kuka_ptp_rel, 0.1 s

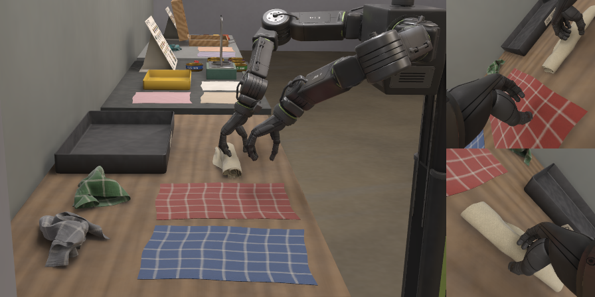R joints 91 20 -122 95 61 -55 89, 505 -48 43, -26 -1 -97, 97 3 -26, 35, tips 12 15 105, 18 63 105, 3 63 105, -11 64 102, -23 65 92. L joints 94 63 -122 128 34 -49 74, 449 201 102, 0 0 -100, -96 27 0, 30, tips 13 -18 105, 17 -61 105, 3 -60 105, -11 -61 102, -23 -62 91. Torso joints 807. Base. Camera 617 1782 570, -4 -96 -27, -100 3 1

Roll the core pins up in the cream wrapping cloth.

R: PTP_REL {A1 0.06, A2 0.02, A3 0.05, A4 -0.01, A5 0.09, A6 -0.04, A7 -0.09}
R: GRIP(39.3)
R: SET_middle({middle_x 1.3, middle_y 0.7, middle_z 0.9})
L: GRIP(29.3)
